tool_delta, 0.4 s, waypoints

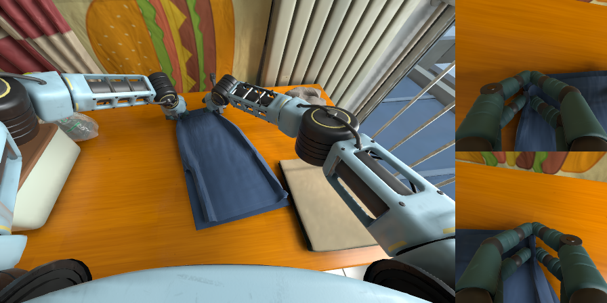R -67 481 572, -28 76 59, 93 7 36, 0, tips 19 -4 131, 19 6 133, -19 10 129, -19 -7 129. L -199 482 528, -6 86 50, 97 -7 23, 0, tips 19 4 132, 19 -6 133, -19 -14 131, -19 4 130. Base. Head 0 55. Camera 509, 0 82 57, 100 0 0

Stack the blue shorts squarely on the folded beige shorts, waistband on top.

R511499486499499499500t500523485i500463473m500471482r500527483 L509500484500500500500t500476485i500538472m500536478r500469478 B500500500 E499500
